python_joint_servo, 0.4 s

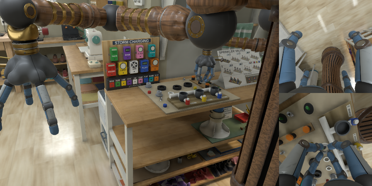R joints 88 67 -97 115 65 -93 -64, 526 -495 116, 1 -1 -100, -3 100 -1, 24, tips 0 -23 175, 24 0 175, 0 21 175, -24 0 176. L joints -5 88 84 123 -92 -96 61, 375 624 327, -1 0 -100, 100 -1 -1, 195, tips 0 110 179, 110 0 179, 0 -110 179, -110 0 179. Torso joints 376. Camera -231 768 639, 68 -60 -41, -66 -75 0
right.servo_j([1.540, 1.161, -1.693, 2.005, 1.134, -1.626, -1.123])
right.gripper.move(0.024)
right.move_thumb(0.000, -0.023, 0.175)
right.move_index(0.024, 0.000, 0.175)
right.move_middle(0.000, 0.021, 0.175)
right.move_ring(-0.024, 0.000, 0.176)
left.servo_j([-0.085, 1.541, 1.462, 2.148, -1.607, -1.679, 1.066])
left.gripper.move(0.195)
left.move_thumb(0.000, 0.110, 0.179)
left.move_index(0.110, 0.000, 0.179)
left.move_middle(0.000, -0.110, 0.179)
left.move_ring(-0.110, 0.000, 0.179)
torso.move(0.376)

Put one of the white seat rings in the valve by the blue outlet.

right.servo_j([1.716, 1.171, -1.747, 2.165, 1.139, -1.654, -1.132])
right.gripper.move(0.010)
right.move_thumb(0.000, -0.002, 0.162)
right.move_index(-0.010, 0.000, 0.152)
right.move_middle(0.000, -0.009, 0.153)
right.move_ring(0.010, 0.000, 0.153)
left.servo_j([-0.087, 1.540, 1.463, 2.146, -1.606, -1.678, 1.069])
